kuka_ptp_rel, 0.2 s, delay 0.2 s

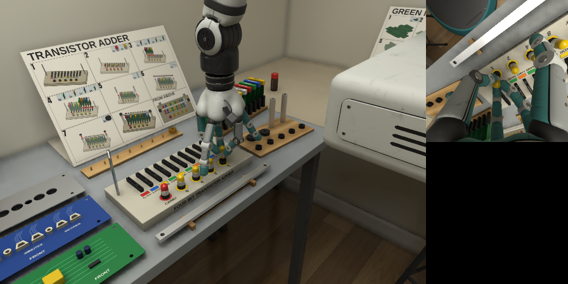R joints -8 41 122 0 17 5, 473 59 64, -1 0 -100, 100 6 -1, 9, tips 0 -13 145, 88 -29 145, 7 10 146, -7 10 146, -95 -31 143. Torso joints 783. Base. Camera 29 490 441, 64 -58 -50, -69 -72 -4

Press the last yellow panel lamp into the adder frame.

PTP_REL {A1 0.00, A2 0.77, A3 -0.26, A4 0.01, A5 -0.51, A6 -0.01}
GRIP(0.0)
SET_ring({ring_x 1.1, ring_y -1.0, ring_z -0.9})
